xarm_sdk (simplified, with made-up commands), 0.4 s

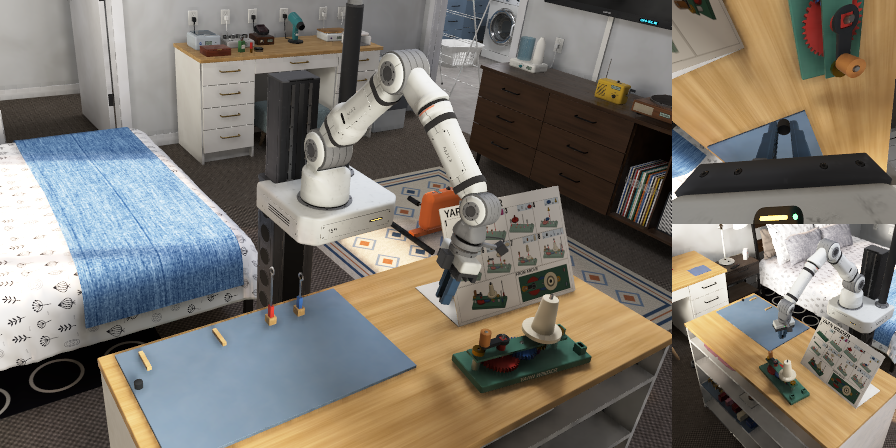R 625 -43 1015, -7 -20 -98, 94 -33 0, 17. Base. Camera 1436 -959 1811, -71 52 -47, 56 83 8
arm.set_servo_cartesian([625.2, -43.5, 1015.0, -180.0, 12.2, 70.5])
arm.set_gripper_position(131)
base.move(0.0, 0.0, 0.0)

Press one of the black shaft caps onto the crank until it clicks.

arm.set_servo_cartesian([712.3, 18.8, 1016.3, -180.4, 12.2, 77.8])
arm.set_gripper_position(0)
base.move(-0.1, 0.0, 0.0)
